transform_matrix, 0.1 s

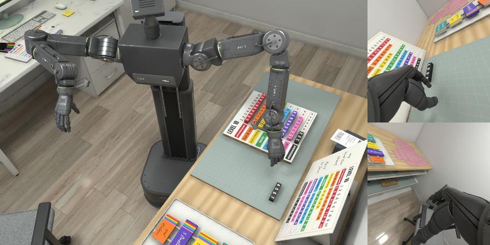R 420 -259 1124, 0 0 -100, 100 0 0, 81, tips 13 -10 103, 18 89 104, 3 90 105, -11 90 102, -24 88 86. L 332 542 900, 0 -1 -100, -97 -26 0, 14, tips 12 -21 104, 13 -58 105, 6 -36 62, -8 -33 55, -18 -33 50. Base. Camera 1197 443 2099, -64 -19 -75, -21 97 -8
right matrix: 0.001 1.000 -0.001 0.420 1.000 -0.001 -0.003 -0.259 -0.003 -0.001 -1.000 1.124; gripper: 0.081; thumb: 0.013 -0.010 0.103; index: 0.018 0.089 0.104; middle: 0.003 0.090 0.105; ring: -0.011 0.090 0.102; little: -0.024 0.088 0.086
left matrix: 0.262 -0.965 0.001 0.332 -0.965 -0.262 -0.008 0.542 0.008 0.001 -1.000 0.900; gripper: 0.014; thumb: 0.012 -0.021 0.104; index: 0.013 -0.058 0.105; middle: 0.006 -0.036 0.062; ring: -0.008 -0.033 0.055; little: -0.018 -0.033 0.050
base: 0.000 0.000 0.000

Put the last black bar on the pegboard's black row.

right matrix: 0.000 1.000 -0.002 0.420 1.000 0.000 -0.001 -0.259 -0.001 -0.002 -1.000 1.124
left matrix: 0.625 -0.781 0.007 0.380 -0.781 -0.625 0.001 0.557 0.004 -0.006 -1.000 0.898; gripper: 0.013; index: 0.012 -0.058 0.105; little: -0.018 -0.033 0.051
